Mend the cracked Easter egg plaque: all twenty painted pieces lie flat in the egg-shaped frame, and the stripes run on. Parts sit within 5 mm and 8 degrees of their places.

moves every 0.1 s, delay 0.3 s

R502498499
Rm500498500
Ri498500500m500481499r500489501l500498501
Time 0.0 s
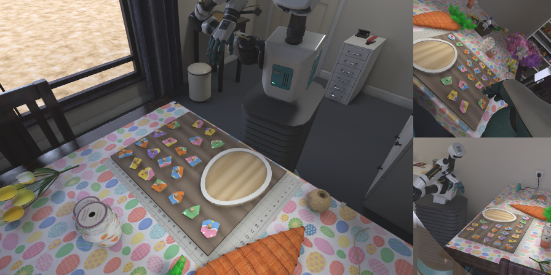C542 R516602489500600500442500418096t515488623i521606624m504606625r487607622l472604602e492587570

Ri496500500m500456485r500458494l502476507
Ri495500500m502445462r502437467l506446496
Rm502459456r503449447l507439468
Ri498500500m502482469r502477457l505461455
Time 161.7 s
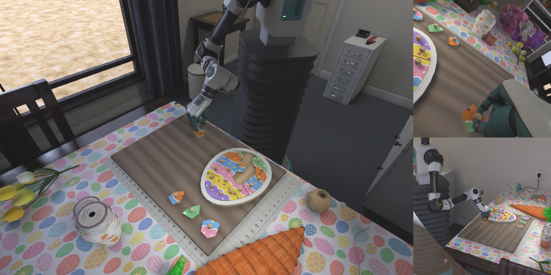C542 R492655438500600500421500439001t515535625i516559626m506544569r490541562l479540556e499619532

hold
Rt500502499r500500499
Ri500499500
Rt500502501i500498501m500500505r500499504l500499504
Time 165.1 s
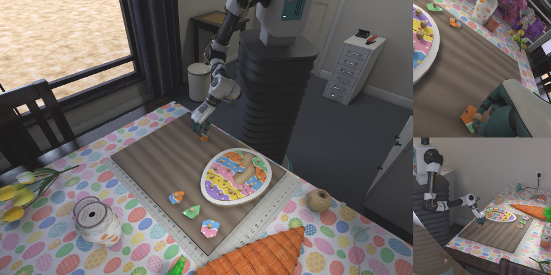C542 R493669445500600500418500443002t515534625i516559626m506544574r490540566l479539560e510623540

R502487499m500500497r499500498l500501498
R503479498500504500500
R505475496500512500500
R507476495500518500500
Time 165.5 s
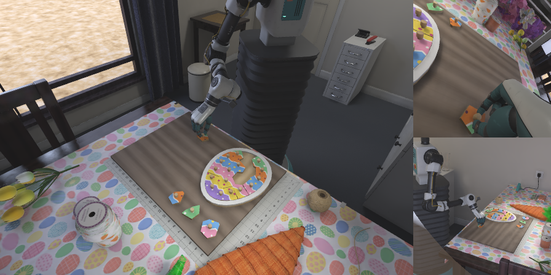C542 R493669444500600500418500443002t515534624i516558625m506544571r491540563l479539557e509623540

R508481494500520500500
R508485495500517500500
R506488496501513500500
R504491498501508500500
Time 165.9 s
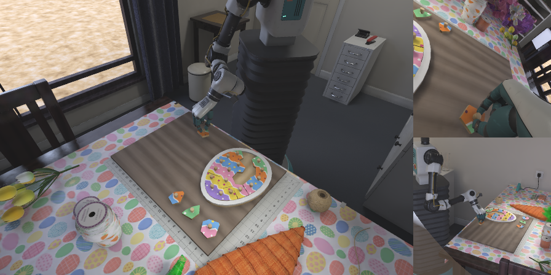C542 R495660444500600500411500455001t515535624i516558625m506544570r490540562l479540556e512625535

hold
hold
hold
hold
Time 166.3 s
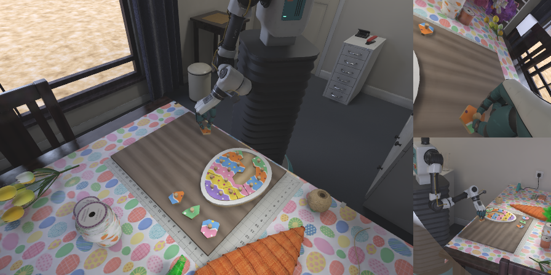C542 R497656442500600500404500472001t515535624i516558625m506544570r490540562l479540556e519628527

hold
R500499500
hold
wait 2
B501500501
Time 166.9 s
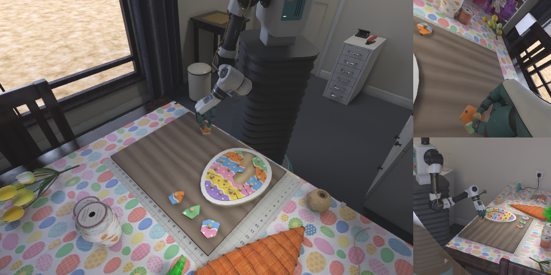C542 R497655442500600500404500473001t515535624i516558625m506544570r490540562l479540556e519628527

B507504505
B517512513
B529521523
B538527531
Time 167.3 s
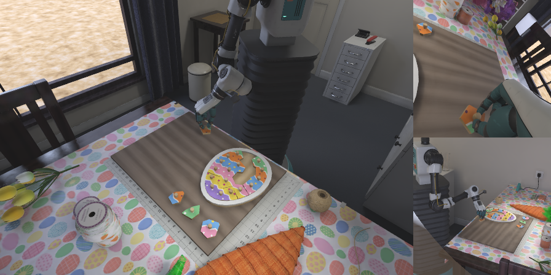C542 R497655442500600500404500473001t515535624i516558625m506544570r490540562l479540556e519628526

B543530534
B544530534
B540528531
B531522526
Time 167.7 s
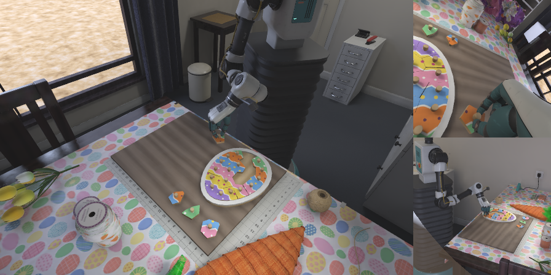C542 R514655424500600500406500466001t515535624i516558625m506544570r490540562l479540556e529628513

B519513516
hold
hold
hold
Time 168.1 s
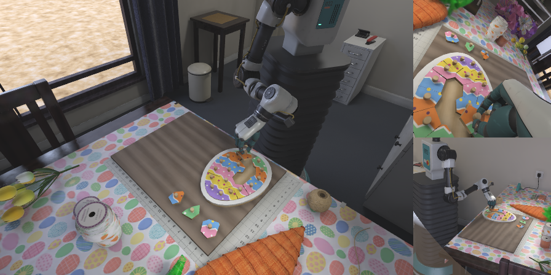C542 R536656404500600501409500458001t515535624i516558625m506544570r490540562l479540556e543628494

hold
hold
hold
hold
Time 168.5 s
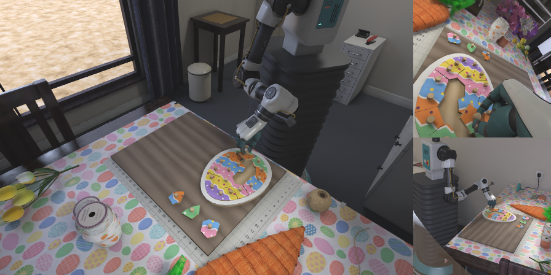C542 R535656405501600500409500458001t515535624i516558625m506544570r490540562l479540556e544628492

hold
hold
hold
R501507500
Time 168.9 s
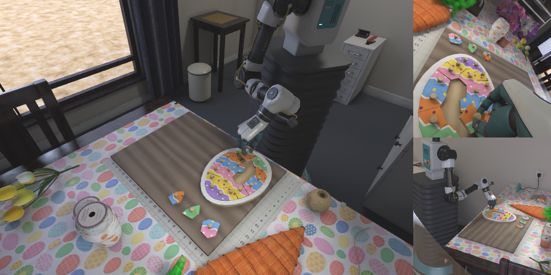C542 R536655404500600500409500458001t515535624i516558625m506544570r490540562l479540556e545628492

R502516500
R503520500
R502517500
R501510500
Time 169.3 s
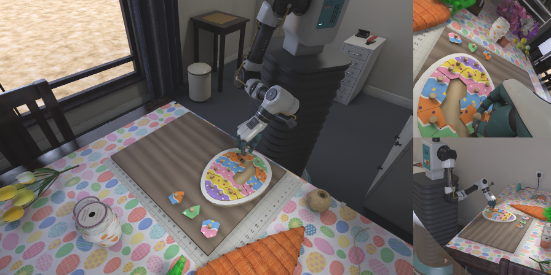C542 R536658404500600500409500458001t515535624i516558625m506544570r490540562l479540556e545628492

hold
hold
hold
R502499502499501501500
